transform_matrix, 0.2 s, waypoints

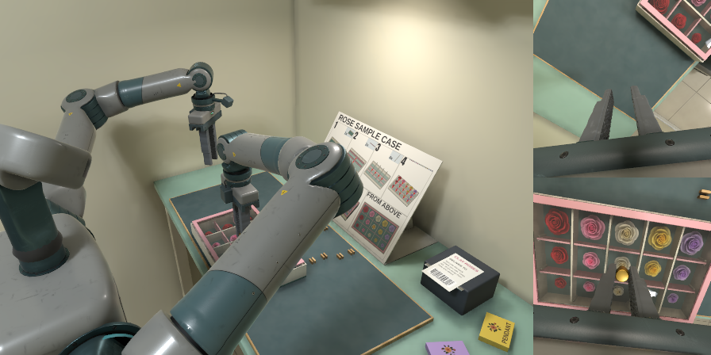R 489 169 75, 0 0 -100, -14 -99 0, 21. L 561 462 169, 0 0 -100, -80 -60 0, 30. Base. Camera 76 -581 727, 48 73 -49, 82 -57 -5
right matrix: 0.991 -0.135 -0.004 0.489 -0.135 -0.991 0.000 0.169 -0.004 0.000 -1.000 0.075; gripper: 0.021
left matrix: 0.598 -0.802 -0.001 0.561 -0.802 -0.598 0.000 0.462 -0.001 0.000 -1.000 0.169; gripper: 0.030
base: 0.000 0.000 0.000

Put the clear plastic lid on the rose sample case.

right matrix: 0.991 -0.135 -0.004 0.489 -0.135 -0.991 0.001 0.169 -0.004 0.000 -1.000 0.069; gripper: 0.012
